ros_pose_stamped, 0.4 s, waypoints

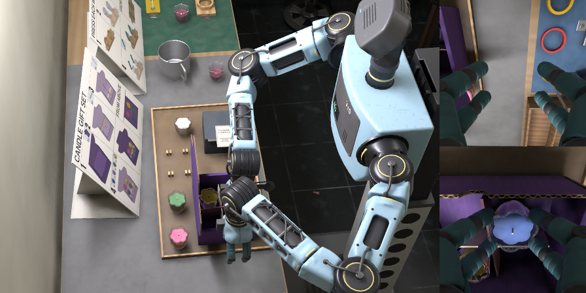R 388 64 65, 7 0 -100, -1 100 0, 33, tips 19 -25 130, 19 24 131, -19 26 131, -19 -25 131. L 417 250 196, 0 0 -100, -1 100 0, 50, tips 19 33 131, 19 -33 131, -19 -33 131, -19 33 131. Base. Camera 588 1081 1663, -9 -61 -79, -99 11 2
right_pose: {position: {x: 0.3878, y: 0.0637, z: 0.0651}, orientation: {x: -0.003, y: 0.999, z: 0.000, w: 0.035}}
right_gripper: {position: 0.0330}
right_thumb: {thumb_x: 0.0189, thumb_y: -0.0251, thumb_z: 0.1302}
right_index: {index_x: 0.0186, index_y: 0.0242, index_z: 0.1305}
right_middle: {middle_x: -0.0186, middle_y: 0.0256, middle_z: 0.1308}
right_ring: {ring_x: -0.0186, ring_y: -0.0254, ring_z: 0.1307}
left_pose: {position: {x: 0.4174, y: 0.2495, z: 0.1964}, orientation: {x: -0.003, y: 1.000, z: -0.002, w: 0.002}}
left_gripper: {position: 0.0496}
left_thumb: {thumb_x: 0.0186, thumb_y: 0.0327, thumb_z: 0.1309}
left_index: {index_x: 0.0186, index_y: -0.0330, index_z: 0.1312}
left_middle: {middle_x: -0.0186, middle_y: -0.0330, middle_z: 0.1313}
left_ring: {ring_x: -0.0186, ring_y: 0.0332, ring_z: 0.1310}
base: {forward: 0.0000, left: 0.0000, turn_left: 0.000}

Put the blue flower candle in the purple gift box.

right_pose: {position: {x: 0.3876, y: 0.0636, z: 0.0649}, orientation: {x: -0.004, y: 0.999, z: 0.002, w: 0.039}}
right_gripper: {position: 0.0403}
right_thumb: {thumb_x: 0.0189, thumb_y: -0.0281, thumb_z: 0.1302}
right_index: {index_x: 0.0186, index_y: 0.0272, index_z: 0.1305}
right_middle: {middle_x: -0.0186, middle_y: 0.0286, middle_z: 0.1308}
right_ring: {ring_x: -0.0186, ring_y: -0.0301, ring_z: 0.1308}
left_pose: {position: {x: 0.4173, y: 0.2498, z: 0.1964}, orientation: {x: -0.003, y: 1.000, z: -0.002, w: 0.000}}
left_gripper: {position: 0.0497}
left_index: {index_x: 0.0186, index_y: -0.0331, index_z: 0.1311}
left_middle: {middle_x: -0.0186, middle_y: -0.0331, middle_z: 0.1312}
left_ring: {ring_x: -0.0186, ring_y: 0.0326, ring_z: 0.1309}
base: {forward: 0.0001, left: -0.0002, turn_left: 0.000}
